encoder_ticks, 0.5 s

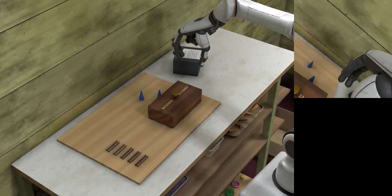R joints 11 -12 107 1 55 -40, 576 -34 199, 5 0 -100, 99 13 5, 71, tips 21 21 177, 34 113 178, 9 113 178, -14 57 94, -30 55 84. Torso joints 304. Camera -393 1241 1182, 55 -59 -59, -74 -68 -2
2172,1915,3267,2061,2670,1593,71,21,21,177,34,113,178,9,113,178,-14,57,94,-30,55,84,304

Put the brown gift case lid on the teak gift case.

2200,1926,3249,2072,2688,1556,71,21,21,177,34,113,178,9,113,178,-14,57,93,-30,55,85,304
